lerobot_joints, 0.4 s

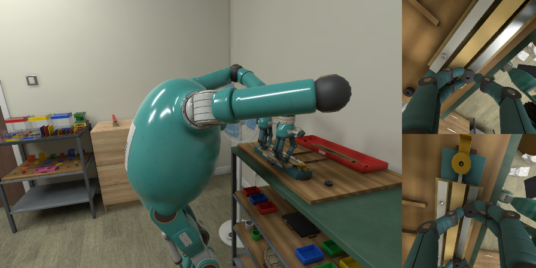R joints 102 67 -82 124 -87 79 65, 392 -158 916, 0 0 -100, -97 -24 0, 16, tips 0 -16 145, 12 17 146, -12 16 146. L joints 119 39 -94 109 -79 70 -51, 391 -1 916, 0 0 -100, -79 -61 0, 14, tips 0 16 144, 12 -16 146, -12 -14 146. Torso joints 448. Base. Camera -149 -908 1280, 24 93 -28, 96 -26 -4
{"right_j1.pos": 101.6, "right_j2.pos": 67.3, "right_j3.pos": -82.4, "right_j4.pos": 124.3, "right_j5.pos": -86.8, "right_j6.pos": 79.0, "right_j7.pos": 65.1, "right_grip.pos": 12, "right_thumb_x.pos": 0.0, "right_thumb_y.pos": -16.4, "right_thumb_z.pos": 144.8, "right_index_x.pos": 11.5, "right_index_y.pos": 16.7, "right_index_z.pos": 146.2, "right_middle_x.pos": -11.5, "right_middle_y.pos": 15.7, "right_middle_z.pos": 145.8, "left_j1.pos": 118.5, "left_j2.pos": 39.3, "left_j3.pos": -94.4, "left_j4.pos": 109.2, "left_j5.pos": -79.2, "left_j6.pos": 70.2, "left_j7.pos": -51.1, "left_grip.pos": 11, "left_thumb_x.pos": 0.0, "left_thumb_y.pos": 16.3, "left_thumb_z.pos": 144.4, "left_index_x.pos": 11.5, "left_index_y.pos": -15.6, "left_index_z.pos": 145.7, "left_middle_x.pos": -11.5, "left_middle_y.pos": -14.2, "left_middle_z.pos": 145.6, "t1.pos": 448.2, "forward.pos": 0.0, "left.pos": 0.0, "turn_left.pos": 0.0}

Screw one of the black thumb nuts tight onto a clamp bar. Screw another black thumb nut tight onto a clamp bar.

{"right_j1.pos": 101.7, "right_j2.pos": 67.4, "right_j3.pos": -82.2, "right_j4.pos": 124.3, "right_j5.pos": -86.4, "right_j6.pos": 79.1, "right_j7.pos": 65.6, "right_grip.pos": 14, "right_thumb_x.pos": 0.0, "right_thumb_y.pos": -18.7, "right_thumb_z.pos": 145.0, "right_index_x.pos": 11.5, "right_index_y.pos": 18.9, "right_index_z.pos": 146.3, "right_middle_x.pos": -11.5, "right_middle_y.pos": 17.9, "right_middle_z.pos": 146.0, "left_j1.pos": 118.6, "left_j2.pos": 39.3, "left_j3.pos": -94.1, "left_j4.pos": 108.8, "left_j5.pos": -79.1, "left_j6.pos": 70.4, "left_j7.pos": -52.1, "left_grip.pos": 13, "left_thumb_x.pos": 0.0, "left_thumb_y.pos": 18.4, "left_thumb_z.pos": 144.5, "left_index_x.pos": 11.5, "left_index_y.pos": -17.6, "left_index_z.pos": 145.9, "left_middle_x.pos": -11.5, "left_middle_y.pos": -16.4, "left_middle_z.pos": 145.8, "t1.pos": 448.2, "forward.pos": 0.1, "left.pos": 0.0, "turn_left.pos": 0.0}
